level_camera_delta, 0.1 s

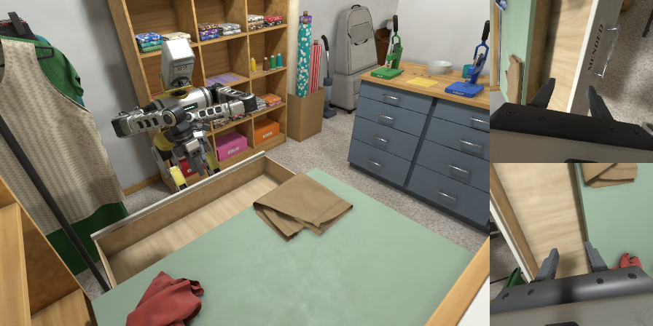R -206 561 779, 23 96 -15, 59 -26 -77, 50. L -248 697 1047, 26 69 -67, -43 71 56, 60. Base. Camera 1523, -4 57 82, 100 7 0

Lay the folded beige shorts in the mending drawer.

R500500500 L536491488500499499504 B500500500
